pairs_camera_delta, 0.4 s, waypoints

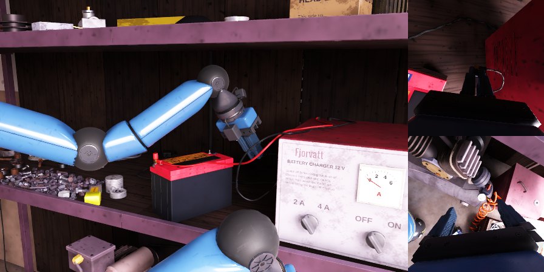R 117 300 568, 29 78 56, 95 -30 -7, 94. L 134 42 945, 50 76 40, 73 -12 -67, 11. Camera 1216, 0 -98 -21

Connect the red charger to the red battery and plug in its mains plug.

L: position x=-13 y=-22 z=+12 rotation rx=-13.8 ry=-19.2 rz=-16.0 grip=-11
